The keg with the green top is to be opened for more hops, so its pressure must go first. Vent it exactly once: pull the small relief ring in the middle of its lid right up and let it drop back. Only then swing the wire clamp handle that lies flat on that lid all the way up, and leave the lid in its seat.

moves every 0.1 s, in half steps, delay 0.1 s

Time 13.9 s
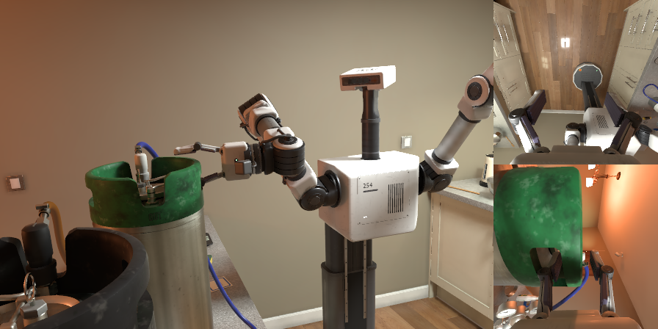C511 R467536443400499493501400500050e508518523 L700528481500600500403500475096e683512549

R495468504
R498462504500500503500
R499458506
R501458507
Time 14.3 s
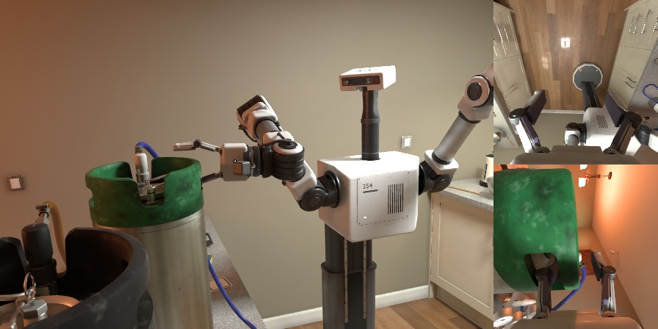C511 R466535442400496494504400502055e508519523 L700528481500600500403500475096e683512549

hold
R503466508
hold
hold
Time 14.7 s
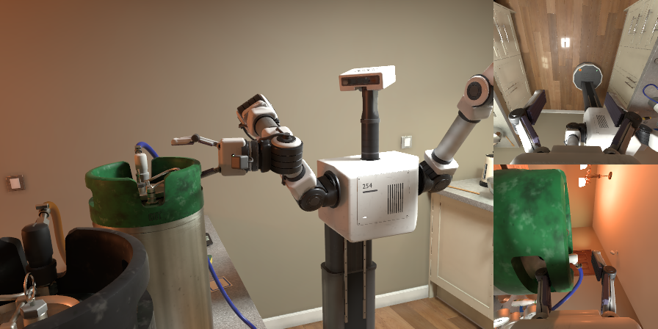C511 R465532442400496494504400502055e508518524 L700528481500600500403500475096e683512549

hold
R505480509494500518505
R506482508491500530500
R506482508487500538500
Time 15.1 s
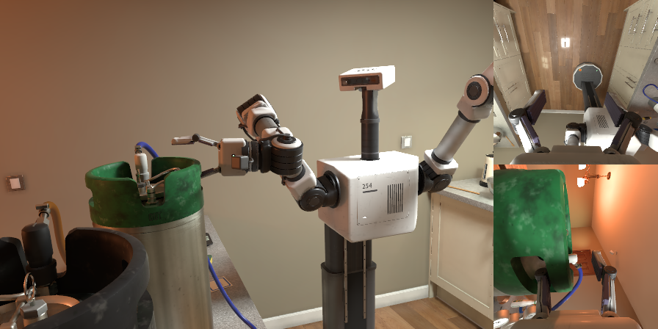C511 R465532442400493494507400503056e508518524 L700528481500600500403500475096e683512549

R506484508487498538500
R503484508487500536500
R503486508488500533500
R503488508491502527500
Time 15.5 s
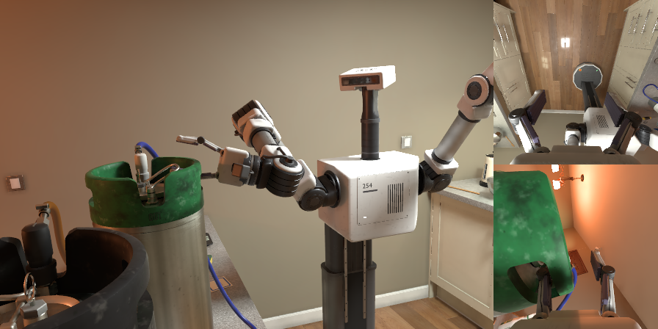C511 R466531442405470494530405511052e504522521 L700528481500600500403500475096e683511549

R504492505493500521500
R501494504496500514500
R501498504
R504506505502500499500
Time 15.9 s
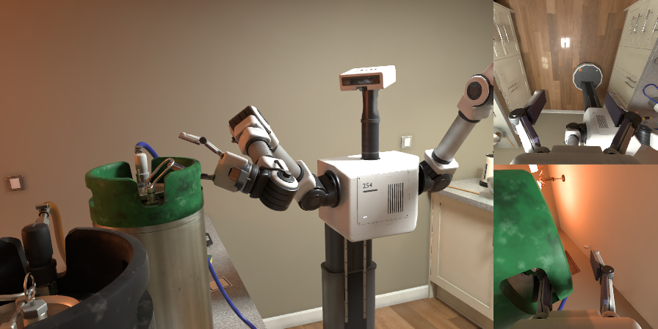C511 R466529443410456497543411516051e502526518 L700528481500600500403500475096e683512549

R505512503502500493500
R512516503506500482500
R521518504509500473500
R537518504515500460500
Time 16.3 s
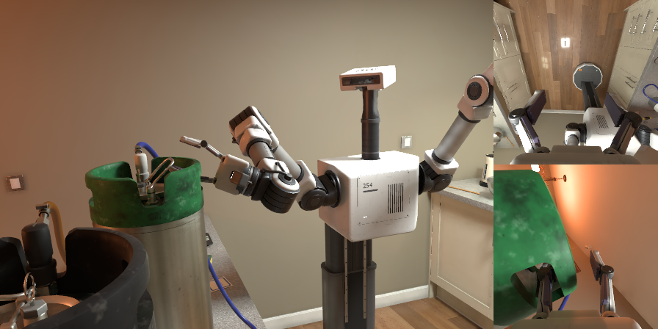C511 R466531443410457496542410515050e503526518 L700528481500600500403500475096e683512549

R548516506518500452500
R565508505521500445500
R572500507520502441496
R556484507520500435500
